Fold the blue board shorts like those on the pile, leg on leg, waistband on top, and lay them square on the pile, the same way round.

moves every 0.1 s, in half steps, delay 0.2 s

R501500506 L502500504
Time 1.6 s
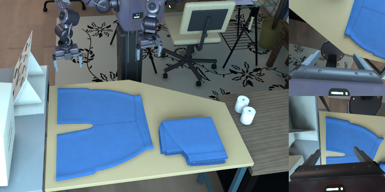C544 R416778584500600500595500531110e397689658 L520783618500600500405500469110e567669671

hold
L498502501498498501500
L493502495496496505500
L488500486492494507500
L481498478490490508500e494522469
L476496472488486511500e500526463
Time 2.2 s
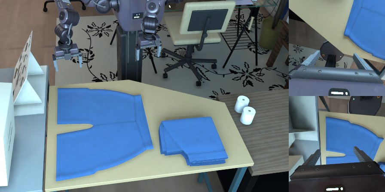C544 R416778585500600500595500531110e397689658 L518783617498600498406497467110e568669670

L474494466487484514500e503528464
L471492459484480516500e502530462
L468488451482476517500e505534459
L467484445480472522500e508538457
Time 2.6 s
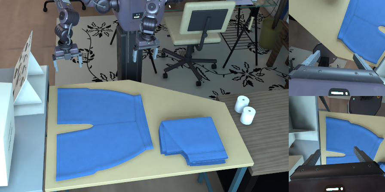C544 R416778585500600500595500531110e397689658 L513782611491599490409488460110e571672667

L470480437480468525500e511542457
L476478431480464525500e513548457
L480472427479460528500e514552456
L488468424479456532500e517556456
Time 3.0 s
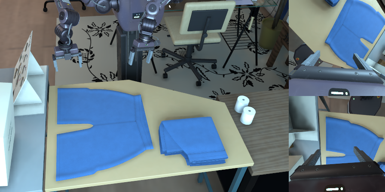C544 R416778585500600500595500531110e397689658 L506779598480594473423468445110e576678661

L498468421480452534500e519562455
L508468423482448537500e520568457
L514470430483446539500e521574459
L520474441484448541500e523580462
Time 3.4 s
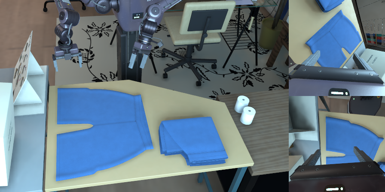C544 R416778585500600500595500531110e397689658 L502772580472583451455444431110e584688654

L522476453487450542500e520586466
L525476466490452544500e519588471
L524474478491454546500e521592479
L528472485490456549500e518596483
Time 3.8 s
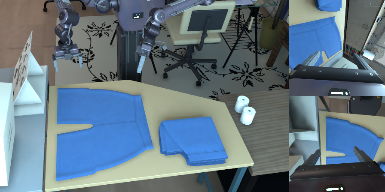C544 R416778584500600500595500531110e397689658 L506766566473567431505429429110e593704649

L538472490490456549500e518596490
L553468493491454550500e516598500
L569468496491450550500e514598504
L585472496492446555500e513596511
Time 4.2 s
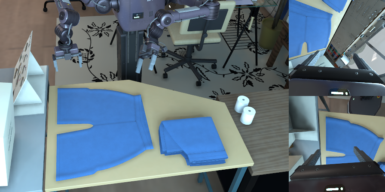C544 R416778584500600500595500531110e397689658 L514759560478551417558439447110e604729649

L597476497489440563500e508592518
L598484499491434578500e499594519
L583486502489432595500
L563494502487434605500
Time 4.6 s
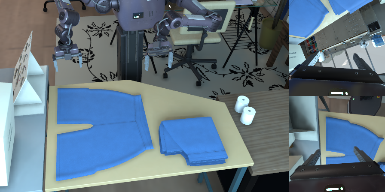C544 R416778585500600500595500531110e397689658 L533753559496539408595473485110e608751655

L540498503488440610500e474554507
L527504503488444610500e471540502
L520506503487446608500e471532498
L518510504487448608500e470526496
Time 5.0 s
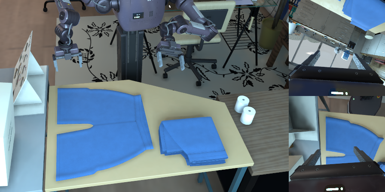C544 R416778585500600500595500531110e397689658 L546752558511535407587542526110e606764659

L516514505487448605500e470524496
L517518506489446604500e468524495
L518522508488446603500e468520495
L519528510489444600500
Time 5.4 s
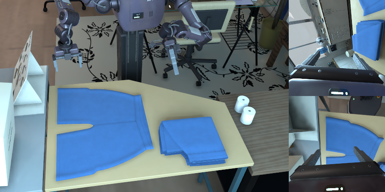C544 R416778584500600500595500531110e397689658 L550754558518540410512590542110e600774662

L520534512491444596500
L521538513493442591500
L522540515494440588500
L521542518494440584500
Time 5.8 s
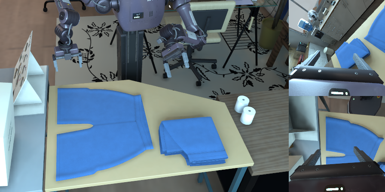C544 R416778585500600500595500531110e397689658 L554761559522549416432569523110e594782665

L519544522496442580500
L518546524498442574500
L515548524499442569500
L514546525500444566500e465516503
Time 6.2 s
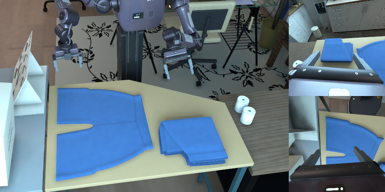C544 R416778584500600500595500531110e397689658 L558770562522561424403512481110e589787668

L512546525502446561500e462516505
L510544526503448555500e467512502
L507542526503450551500e472508499
L505540525503452546500e473506497
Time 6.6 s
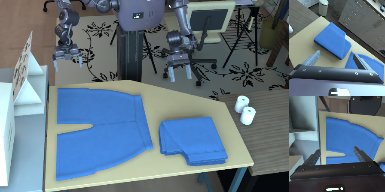C544 R416778585500600500595500531110e397689658 L561781568519574435430463438110e582793673

L504536523504456541500
L503532521504460537500
L503530521504464532500
L503526519504468528500
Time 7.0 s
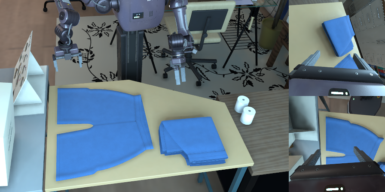C544 R416778585500600500595500531110e397689658 L561789572514580442467449421110e579796676

L502522517504474523500
L502518515503478519500
L501516513503482514500
L499512510503488510500
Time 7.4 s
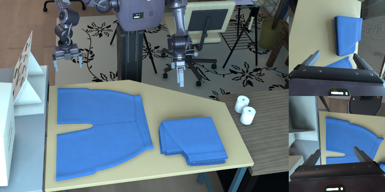C544 R416778585500600500595500531110e397689658 L562794575510585448499448415110e577797678

L499506507501494506500
hold
hold
L502500504500500500500
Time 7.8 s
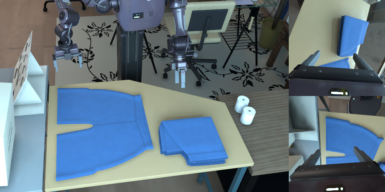C544 R416778585500600500595500531110e397689658 L561797577507587451512450414110e576798678

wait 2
R502502504498498501500
R507508501497492499500
R512514498496486497500
R515520494495480498500e496522468 L502502504
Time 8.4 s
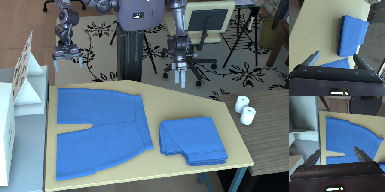C544 R416778584499600500595501532110e397689658 L561797577507587451512450414110e576798678

R521526488492474498500e492530468
R528532485489468497500e491534466
R535536481485462497500e489538467
R543540479482456496500e487544468
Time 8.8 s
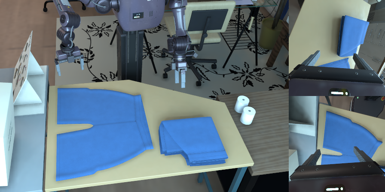C544 R420784581502600495588501548110e394694656 L561797577507587451512450414110e576798678

R549542477480454497500e487550468
R557540475477452496500e485556472
R563536474473448497500e485562474
R570532473467448498500e486566478
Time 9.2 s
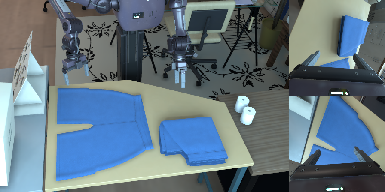C544 R429792576507599485570506571110e392701653 L561797577507587451512450414110e576798679

R576526472462450498500e488570479
R579518473459452500500e489578483
R579510473456454504500e489586488
R577498474455460505500e492590490
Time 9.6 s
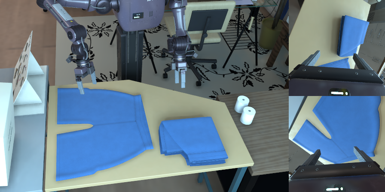C544 R444799568518592467538525589110e388714650 L561797577507587451512450414110e576798678

R572488474451466507500e495600498 Le490494485
R565478478450472509500e500638512
R551470481449482512500e505640522
R540462482451490515500e514616522
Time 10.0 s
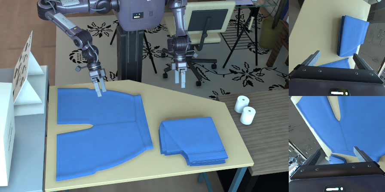C544 R462799560529578444508556582110e386730649 L561797577507587451512450414110e576798679

R525460486456496520500e522606524
R509460491463504520500e530604529
R492464498472512520500e536602533
R480472502480516518500e543596536
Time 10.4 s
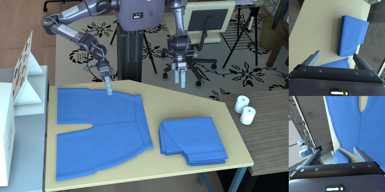C544 R471791554525555421492583555110e390761656 L561797577507587451512450414110e576798679

R473484508489518517500e549590539
R465494515495520516500e555582541
R458504523504520516500e559574541
R452516533511520517500e563568540
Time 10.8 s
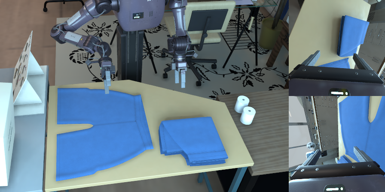C544 R467786554510548413487588546110e397777663 L561797577507587451512450414110e576798679

R453526542518520515500e566562541
R455534550525518512500e572558540
R460542556530514509500e580552541
R467546564531510506500e581546540
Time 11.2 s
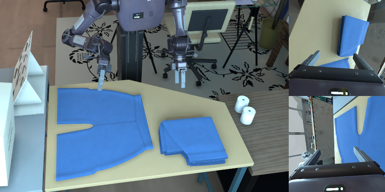C544 R457789561491555417485582556110e409791674 L561797577507587451512450414110e576798678

R474550569534506504500e580540538
R481548570534502499500e581534531
R491546571534500495500
R499544572533498493500e576522522
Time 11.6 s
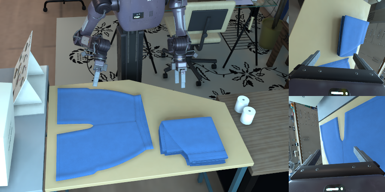C544 R449798574483573434487565575110e424799686 L561797577507587451512450414110e576798678

R506538568530496492500
R510534563527494492500
R512530559525494491500e557510507
R514524554519494489500e545508503
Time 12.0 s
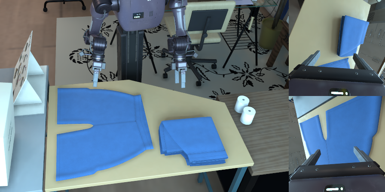C544 R448808589489588453488545588110e438802695 L561797577507587451512450414110e576798678

R514518547517494489500e542508497
R513516541516494491500
R513512532512496493500
R511508524508498493500
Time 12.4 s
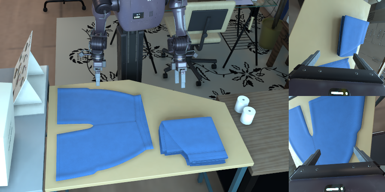C544 R451813601500595469487530594110e449803701 L561797577507587451512450414110e576798678

R507504517504498495500
hold
hold
R502502504
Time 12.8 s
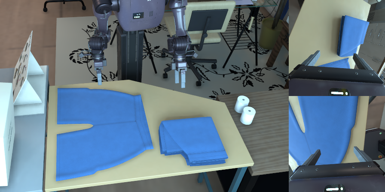C544 R452815605504597474486526596110e453803702 L561797577507587451512450414110e576798678

R502502504
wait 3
R504502507
hold
R503500505
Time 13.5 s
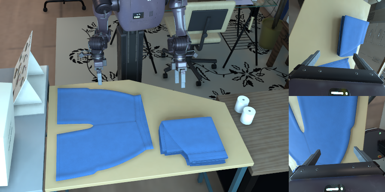C544 R452815605504597474486526596110e453802703 L561797577507587451512450414110e576798678

hold
hold
hold
B496495500
B488486500
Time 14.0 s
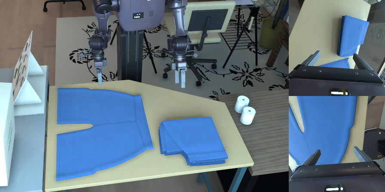C544 R452815606504597474486526596110e453802703 L561797577507587451512450414110e576798678

B479476500
B471468500
B464462499
B460457499
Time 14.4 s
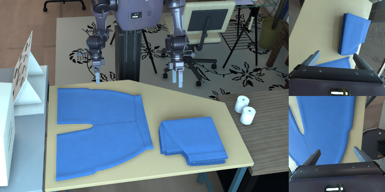C544 R447815608504597475485526596110e446802706 L556797579507587451513450414110e570798681

B459454500
B459453500
B461455500
B464459500
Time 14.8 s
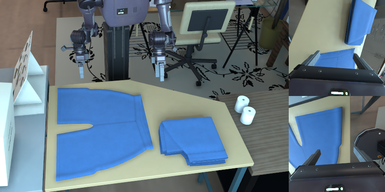C544 R419815621504597474486526596110e419802720 L528796592507587450512450414110e541798694

B469465500
B475472500
B483480500
B491490500
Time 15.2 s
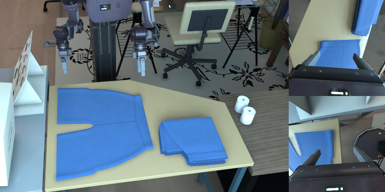C544 R400815629504597474486526596110e402802727 L508797600507587451512450414110e525798701

hold
hold
hold
hold
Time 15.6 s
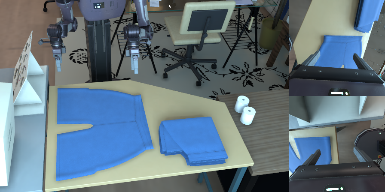C544 R393815632504597474486526596110e395802730 L502797603507587451512450414110e518798704

hold
hold
hold
hold
